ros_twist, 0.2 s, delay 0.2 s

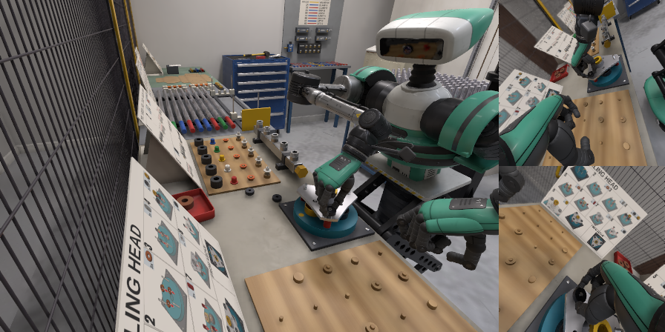R 451 174 81, 0 0 -100, 99 14 0, 10, tips 9 29 123, 17 64 124, 6 45 63, -10 43 56, -22 42 51. L 416 392 143, -1 0 -100, -49 87 1, 24, tips 17 -20 107, 17 -74 108, 7 -43 74, -10 -40 66, -21 -39 59. Base. Camera 808 590 480, -29 -83 -48, -95 32 1

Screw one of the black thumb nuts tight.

right_twist: {linear: {x: -0.002, y: 0.001, z: 0.000}, angular: {x: 0.02, y: 0.00, z: -0.67}}
right_gripper: {position: 0.000}
right_thumb: {thumb_x: 0.000, thumb_y: 0.000, thumb_z: 0.000}
right_index: {index_x: 0.000, index_y: 0.000, index_z: 0.000}
right_middle: {middle_x: 0.000, middle_y: 0.000, middle_z: 0.000}
right_ring: {ring_x: 0.000, ring_y: 0.000, ring_z: 0.000}
right_little: {little_x: 0.000, little_y: 0.000, little_z: 0.000}
left_twist: {linear: {x: 0.000, y: 0.000, z: 0.000}, angular: {x: 0.00, y: 0.00, z: 0.00}}
left_gripper: {position: 0.023}
left_thumb: {thumb_x: 0.000, thumb_y: 0.000, thumb_z: 0.000}
left_index: {index_x: 0.000, index_y: 0.000, index_z: 0.000}
left_middle: {middle_x: 0.000, middle_y: 0.000, middle_z: 0.000}
left_ring: {ring_x: 0.000, ring_y: 0.000, ring_z: 0.000}
left_little: {little_x: 0.000, little_y: 0.000, little_z: 0.000}
cmd_vel: {linear: {x: 0.000, y: 0.000}, angular: {z: 0.00}}
